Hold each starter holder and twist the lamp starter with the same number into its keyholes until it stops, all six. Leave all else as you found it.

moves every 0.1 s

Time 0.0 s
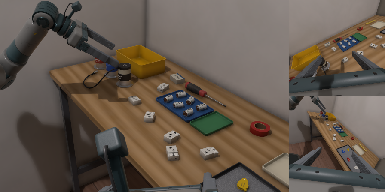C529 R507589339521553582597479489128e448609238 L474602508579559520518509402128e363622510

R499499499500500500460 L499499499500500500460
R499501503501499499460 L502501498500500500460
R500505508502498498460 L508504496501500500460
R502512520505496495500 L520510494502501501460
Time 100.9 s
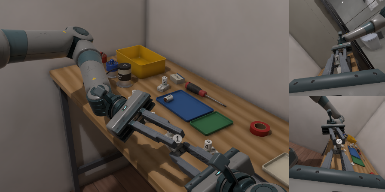C529 R520617393458526587580466549030e472608295 L519604386572497431440547436020e438591510

L499505503500501501500
L498504502500502502500
L499502502500503502500
L499502502500503503500
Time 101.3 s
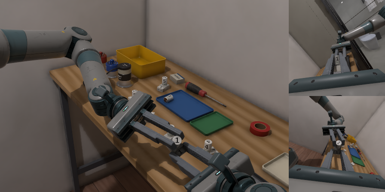C529 R520617393458527587580466549030e472608295 L519605387570498429437546437020e437591511

L499502502500503502500
R498498499 L499502502500502502500
hold
hold
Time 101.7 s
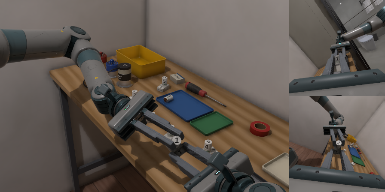C529 R520617393458527587580466549030e472608295 L518606388568499427435544439020e435591512

hold
L499500501501498499500
L499499501501497499500
L499500501501500501500
L499500500500503503500
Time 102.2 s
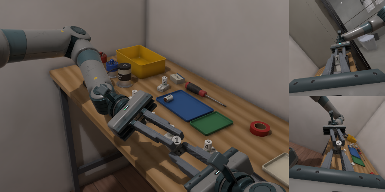C529 R520617393458527587580466549030e472608295 L518606388568499427435545439020e436591512

L499501500500501501500
L499501500500497498500
L500500499501498499500
L500500500501501502500
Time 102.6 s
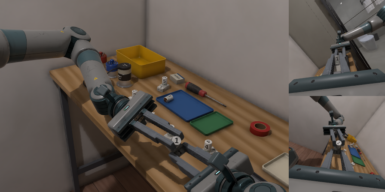C529 R520617393458527587580466549030e472608295 L518606388568499427435545438020e435591512

L501500500501500501500
L500500501500497498500
L500501501500498499500
L499500501500502502500
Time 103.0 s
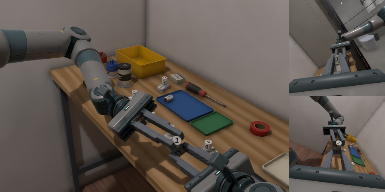C529 R520617393458527587580466549030e472608295 L519606388569499427435544438020e436591512

L499499501501501501500
L498499501501497498500
L499500501501497498500
L499500500500499500500
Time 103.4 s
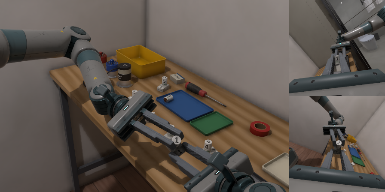C529 R520617393458527587580466549030e472608295 L518606388569499428436545438020e435591512

hold
hold
hold
L499500501501499499500
